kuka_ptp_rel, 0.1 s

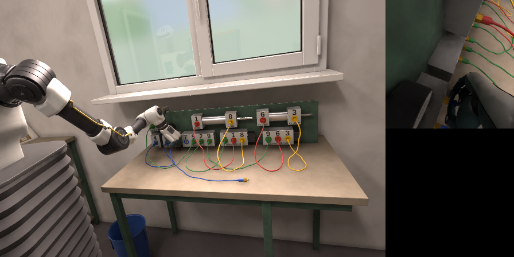R joints 32 17 65 -5 -82 108, 562 -444 39, 41 22 -88, -25 -90 -34, 0, tips 13 37 105, 19 57 108, 7 46 62, -10 43 56, -22 42 51. Torso joints 335. Base. Camera -594 -681 478, 95 10 -29, 6 -99 -14

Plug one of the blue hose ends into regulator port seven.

PTP_REL {A1 -0.30, A2 0.06, A3 0.37, A4 0.06, A5 -0.27, A6 0.16}
GRIP(0.5)
